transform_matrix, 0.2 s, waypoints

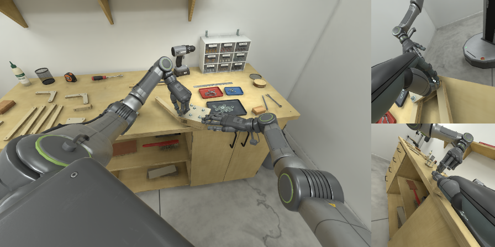R 682 244 910, -3 39 -92, -10 92 39, 27, tips 66 123 89, 30 164 123, 5 172 131, -20 166 123, -47 145 104. L 641 468 981, 1 0 -100, 4 100 0, 0, tips 18 -46 147, 28 -64 149, 7 -64 148, -12 -51 67, -26 -49 61. Camera 123 52 1545, 58 42 -70, 59 -81 0
right matrix: -0.994 -0.100 -0.033 0.682 -0.105 0.917 0.385 0.244 -0.008 0.387 -0.922 0.910; gripper: 0.027; thumb: 0.066 0.123 0.089; index: 0.030 0.164 0.123; middle: 0.005 0.172 0.131; ring: -0.020 0.166 0.123; little: -0.047 0.145 0.104
left matrix: -0.999 0.040 0.006 0.641 0.040 0.999 -0.004 0.468 -0.006 -0.004 -1.000 0.981; gripper: 0.000; thumb: 0.018 -0.046 0.147; index: 0.028 -0.064 0.149; middle: 0.007 -0.064 0.148; ring: -0.012 -0.051 0.067; little: -0.026 -0.049 0.061

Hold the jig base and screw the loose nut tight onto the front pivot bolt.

right matrix: -0.995 -0.094 -0.036 0.681 -0.101 0.927 0.361 0.243 -0.001 0.363 -0.932 0.906; gripper: 0.013; index: 0.030 0.165 0.122; middle: 0.005 0.161 0.139; ring: -0.019 0.166 0.123
left matrix: -0.991 0.136 -0.001 0.641 0.136 0.991 0.002 0.468 0.001 0.002 -1.000 0.982; thumb: 0.017 -0.057 0.144; index: 0.027 -0.058 0.147; middle: 0.007 -0.061 0.146; little: -0.025 -0.049 0.061
